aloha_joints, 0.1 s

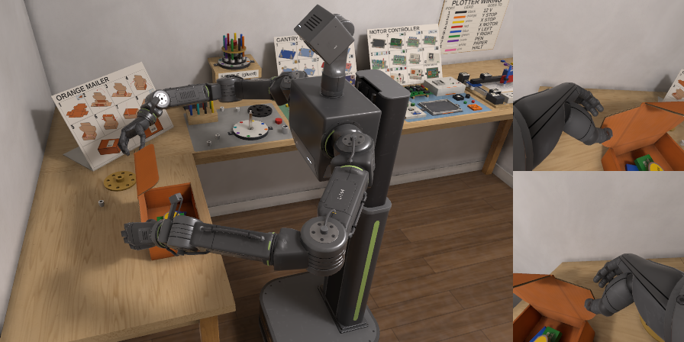R joints 61 54 -56 86 105 -40 32, 626 -190 1044, 0 84 -54, 100 0 1, 29, tips 13 18 104, 18 60 105, 3 60 106, -10 61 102, -23 63 92. L joints 77 57 -81 88 117 -29 31, 622 178 1044, 0 -84 -54, -100 0 0, 30, tips 13 -18 105, 17 -61 105, 3 -61 105, -10 -61 102, -23 -63 92. Torso joints 721. Base. Camera 562 1018 1769, -22 -79 -57, -96 27 1
[1.351, 1.002, -1.412, 1.538, 2.043, -0.512, 0.534, 0.37, 0.013, -0.018, 0.105, 0.017, -0.061, 0.105, 0.003, -0.061, 0.105, -0.010, -0.061, 0.102, -0.023, -0.063, 0.092, 1.067, 0.943, -0.980, 1.496, 1.839, -0.700, 0.559, 0.37, 0.013, 0.018, 0.104, 0.018, 0.060, 0.105, 0.003, 0.060, 0.106, -0.010, 0.061, 0.102, -0.023, 0.063, 0.092, 0.721, 0.000, 0.000, 0.000]

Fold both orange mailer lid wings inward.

[1.368, 0.972, -1.476, 1.556, 2.007, -0.446, 0.583, 0.38, 0.013, -0.018, 0.105, 0.018, -0.060, 0.105, 0.003, -0.060, 0.105, -0.010, -0.061, 0.102, -0.023, -0.064, 0.092, 1.055, 0.918, -1.009, 1.518, 1.784, -0.652, 0.607, 0.37, 0.013, 0.018, 0.104, 0.018, 0.060, 0.105, 0.003, 0.060, 0.105, -0.010, 0.061, 0.102, -0.023, 0.063, 0.092, 0.721, 0.000, 0.000, 0.000]
